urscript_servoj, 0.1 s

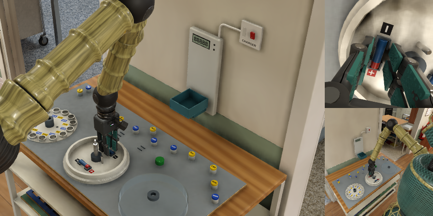R joints 117 7 24 111 -72 -26 -7, 631 -72 53, -1 0 -100, -99 13 1, 27. Torso joints 703. Base. Camera -396 -1066 1243, 66 48 -58, 60 -80 2
servoj([2.0364, 0.1287, 0.4143, 1.9448, -1.2635, -0.4482, -0.1207])
rq_move(194)
set_torso([0.703])
set_base([0.000, 0.000, 0.0000])

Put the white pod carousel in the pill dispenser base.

servoj([2.0602, 0.1411, 0.4245, 1.9588, -1.2445, -0.4640, -0.1382])
rq_move(137)
set_base([0.000, 0.000, -0.0003])
